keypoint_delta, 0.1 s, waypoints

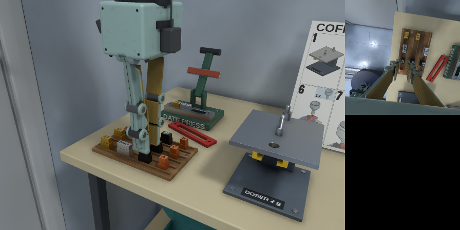R -44 256 451, 0 100 -1, 50 0 87, 24. Camera 324, 1 42 91, 100 -2 0

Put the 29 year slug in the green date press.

R500502499500500502500500502
